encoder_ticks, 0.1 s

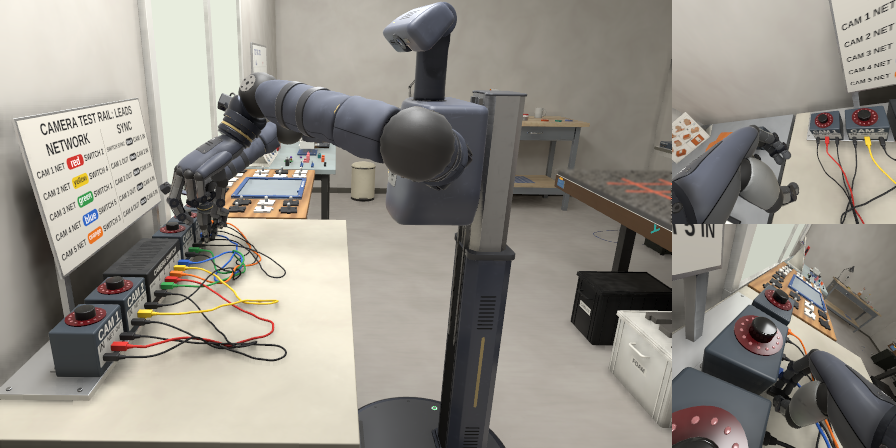R joints 90 11 -122 57 -99 94 -33, 634 -217 49, 7 -6 -100, -14 -99 5, 7, tips 16 38 123, 23 59 125, 6 59 124, -10 43 56, -22 42 50. L joints 130 72 -113 120 -109 87 -99, 495 361 301, 5 -6 -100, -82 -58 0, 33, tips 15 -22 124, 23 -71 125, 6 -71 125, -10 -40 66, -21 -39 59. Torso joints 677. Base. Camera 280 1162 544, -2 -95 -31, -100 1 1
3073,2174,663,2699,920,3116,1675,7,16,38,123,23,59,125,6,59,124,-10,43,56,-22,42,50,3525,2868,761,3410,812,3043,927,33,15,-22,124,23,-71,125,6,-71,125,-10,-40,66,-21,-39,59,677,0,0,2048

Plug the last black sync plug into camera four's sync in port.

3061,2170,675,2678,906,3117,1663,0,16,52,117,22,52,122,6,52,120,-10,44,56,-21,41,51,3523,2869,760,3412,810,3040,929,33,15,-22,125,24,-70,125,6,-71,125,-10,-40,66,-21,-40,58,680,0,0,2048
